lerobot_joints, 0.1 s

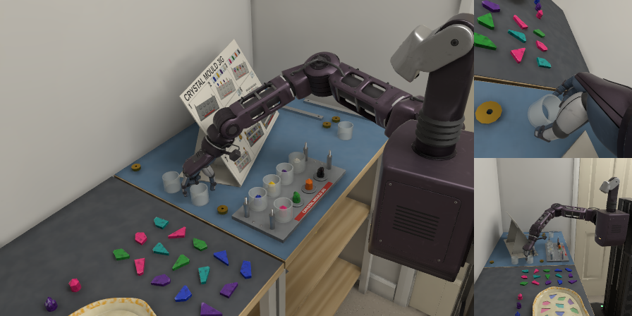R joints 99 28 -118 82 99 -31 5, 588 -34 36, 0 0 -100, 67 74 0, 39, tips 13 4 104, 12 74 105, 5 36 62, -8 34 55, -18 33 50. Torso joints 613. Base. Camera -3 670 759, 45 -69 -57, -86 -51 -6
{"j1.pos": 99.3, "j2.pos": 27.7, "j3.pos": -118.0, "j4.pos": 82.4, "j5.pos": 99.0, "j6.pos": -31.3, "j7.pos": 4.5, "grip.pos": 48, "thumb_x.pos": 12.8, "thumb_y.pos": 4.0, "thumb_z.pos": 104.2, "index_x.pos": 12.3, "index_y.pos": 74.2, "index_z.pos": 105.0, "middle_x.pos": 5.5, "middle_y.pos": 36.2, "middle_z.pos": 62.3, "ring_x.pos": -8.1, "ring_y.pos": 33.7, "ring_z.pos": 55.3, "little_x.pos": -18.1, "little_y.pos": 33.2, "little_z.pos": 49.6, "t1.pos": 613.2, "forward.pos": 0.0, "left.pos": 0.0, "turn_left.pos": 0.0}

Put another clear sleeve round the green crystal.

{"j1.pos": 99.3, "j2.pos": 27.7, "j3.pos": -118.0, "j4.pos": 82.4, "j5.pos": 99.0, "j6.pos": -31.2, "j7.pos": 4.6, "grip.pos": 39, "thumb_x.pos": 12.8, "thumb_y.pos": 9.0, "thumb_z.pos": 104.2, "index_x.pos": 12.3, "index_y.pos": 68.2, "index_z.pos": 105.0, "middle_x.pos": 5.5, "middle_y.pos": 36.7, "middle_z.pos": 61.8, "ring_x.pos": -8.1, "ring_y.pos": 34.0, "ring_z.pos": 54.8, "little_x.pos": -17.7, "little_y.pos": 33.0, "little_z.pos": 49.2, "t1.pos": 613.2, "forward.pos": 0.0, "left.pos": 0.0, "turn_left.pos": 0.0}
